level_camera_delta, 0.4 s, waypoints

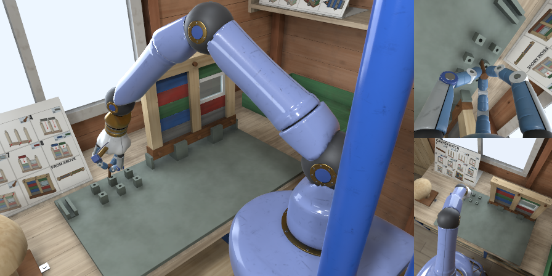R -307 605 838, -31 93 20, -61 -35 71, 9, tips 0 -11 146, 12 7 146, -11 6 146. Base. Camera 1519, -2 53 85, 100 3 0

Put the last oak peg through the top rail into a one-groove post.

R565446527537498543491t500513493i485491491m516491491 B500500500
